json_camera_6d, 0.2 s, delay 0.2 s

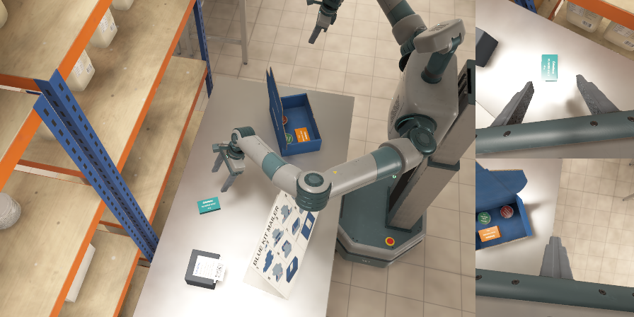R 321 -511 1811, -20 45 87, 24 -84 49, 0. L -71 83 1667, -35 61 71, -39 -78 49, 86. Base. Camera 1626, -5 -51 -86
{"right": {"position": [0.321, -0.511, 1.811], "rotation": [-0.949, -0.308, -0.063, 0.240, -0.838, 0.491], "gripper": 0.000}, "left": {"position": [-0.071, 0.083, 1.667], "rotation": [-0.850, 0.103, -0.516, -0.390, -0.782, 0.486], "gripper": 0.086}, "base": [0.000, 0.000, 0.000]}

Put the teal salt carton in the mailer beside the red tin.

{"right": {"position": [0.321, -0.511, 1.811], "rotation": [-0.949, -0.308, -0.062, 0.240, -0.837, 0.491], "gripper": 0.000}, "left": {"position": [-0.122, 0.155, 1.704], "rotation": [-0.878, -0.033, -0.478, -0.247, -0.825, 0.509], "gripper": 0.086}, "base": [0.000, 0.000, 0.000]}
